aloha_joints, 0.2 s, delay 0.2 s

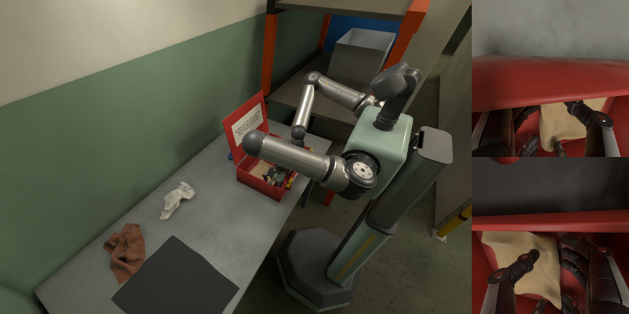R joints 105 10 -129 122 -54 -19 15, 420 -56 39, 24 2 -97, -97 0 -24, 34, tips 0 -27 145, 23 25 146, 0 25 146, -23 25 146. L joints 103 17 -127 124 -56 -21 10, 422 80 40, 24 -3 -97, 97 -1 24, 35, tips 0 27 145, 23 -25 147, 0 -25 147, -23 -25 146. Torso joints 737. Base. Camera 119 854 1016, 42 -60 -69, -82 -57 -1
[1.791, 0.294, -2.222, 2.165, -0.981, -0.375, 0.174, 0.28, 0.000, 0.027, 0.145, 0.023, -0.025, 0.147, 0.000, -0.025, 0.147, -0.023, -0.025, 0.146, 1.826, 0.173, -2.251, 2.133, -0.945, -0.340, 0.270, 0.27, 0.000, -0.027, 0.145, 0.023, 0.025, 0.146, 0.000, 0.025, 0.146, -0.023, 0.025, 0.146, 0.737, 0.000, 0.000, 0.000]

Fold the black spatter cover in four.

[1.807, 0.338, -2.176, 2.110, -0.986, -0.112, 0.093, 0.28, 0.000, 0.027, 0.145, 0.023, -0.025, 0.147, 0.000, -0.026, 0.146, -0.023, -0.026, 0.146, 1.838, 0.227, -2.204, 2.085, -0.938, -0.092, 0.187, 0.27, 0.000, -0.027, 0.145, 0.023, 0.026, 0.146, 0.000, 0.026, 0.146, -0.023, 0.025, 0.146, 0.738, 0.000, 0.000, 0.000]
